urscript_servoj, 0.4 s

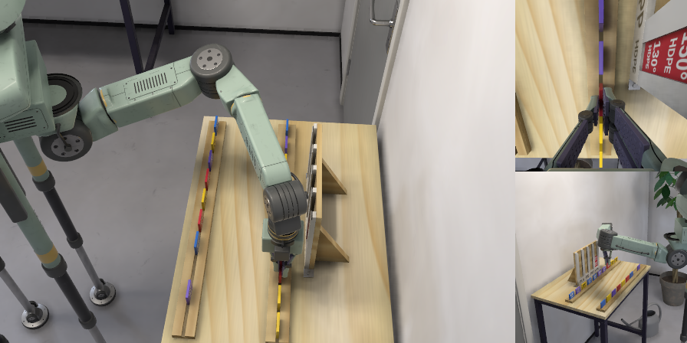R joints -3 104 96 94 76 83 -158, 610 -378 60, 0 0 -100, 92 -39 0, 5. Torso joints 617. Base. Camera 368 -939 1156, 20 59 -78, 95 -32 0
servoj([-0.0469, 1.8175, 1.6736, 1.6478, 1.3307, 1.4502, -2.7494])
rq_move(244)
set_torso([0.617])
set_base([0.000, 0.000, 0.0000])

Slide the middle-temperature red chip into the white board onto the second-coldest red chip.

servoj([-0.0694, 1.9213, 1.5709, 1.6273, 1.2194, 1.5497, -2.7301])
rq_move(255)
